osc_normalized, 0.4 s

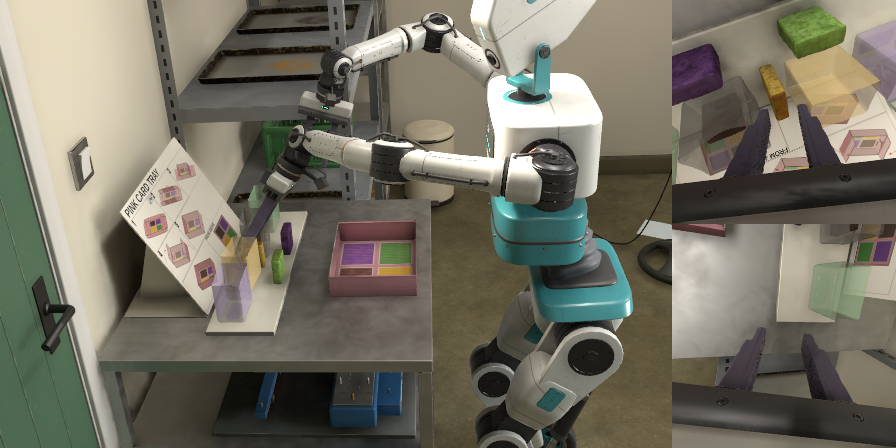R 573 -270 171, 29 2 -96, 95 -6 29, 46. L 693 -1 99, 54 20 -82, 5 96 26, 36. Base. Camera 279 1680 1003, 11 -88 -46, -99 -9 -7

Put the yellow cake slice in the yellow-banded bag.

[0.000, 0.000, 0.000, 0.000, 0.000, 0.000, 0.28, 0.004, 0.006, -0.048, 0.000, 0.000, 0.000, 0.44, 0.000, 0.000, 0.000]
